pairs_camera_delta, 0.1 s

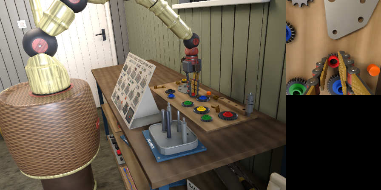R 275 -19 1237, 10 93 36, 90 -24 37, 21. Base. Camera 494, -10 -93 -36

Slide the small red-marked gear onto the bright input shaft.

position x=+0 y=-5 z=-2 rotation rx=+0.1 ry=+0.0 rz=-0.1 grip=-9 | base forward=+0 left=+0 turn_left=+0.0
